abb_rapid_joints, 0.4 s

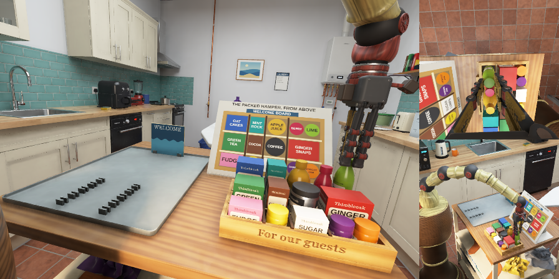R joints 48 53 14 53 0 60 -139, 558 -581 166, 0 1 -100, -100 -2 0, 25. Torso joints 361. Base. Camera 39 -360 288, 95 22 -22, 24 -97 7
MoveAbsJ [47.9,53.0,13.7,53.0,0.3,60.3,-139.4], vmax, fine, tool0;
g_MoveTo 25.3;
Set_torso [361.5];
Set_base [0.0,0.0,0.0];

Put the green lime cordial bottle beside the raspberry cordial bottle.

MoveAbsJ [48.0,54.7,14.3,52.4,0.3,58.7,-139.4], vmax, fine, tool0;
g_MoveTo 38.4;
Set_base [0.1,-0.1,0.0];
